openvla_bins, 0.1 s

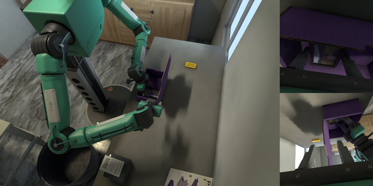R 79 52 872, 30 -24 92, -94 -24 24, 51. L 71 -9 1114, 49 56 67, 31 -83 47, 76. Base. Camera 1812, -9 -51 -85

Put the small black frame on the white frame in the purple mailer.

128 128 128 128 128 128 117 128 128 127 128 128 128 201 128 128 128
